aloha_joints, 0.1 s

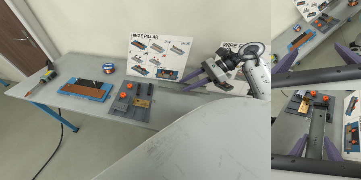R joints -33 49 64 112 -79 101 -54, 304 -457 969, 41 49 -77, 77 -63 0, 58. L joints 1 65 42 121 -58 93 -45, 353 287 1140, 34 -75 -57, -94 -25 -24, 128. Torso joints 359. Base. Head -31 48. Camera 138 -41 1327, 57 -35 -74, -52 -85 0
[0.022, 1.130, 0.725, 2.107, -1.016, 1.617, -0.792, 1.00, -0.572, 0.859, 1.118, 1.958, -1.386, 1.766, -0.949, 0.45, 0.359, 0.000, 0.000, 0.000, -0.546, 0.838]

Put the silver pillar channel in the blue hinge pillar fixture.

[0.021, 1.128, 0.727, 2.107, -1.016, 1.619, -0.793, 1.00, -0.516, 0.887, 0.992, 2.029, -1.382, 1.656, -0.859, 0.37, 0.360, 0.000, 0.000, 0.000, -0.546, 0.838]
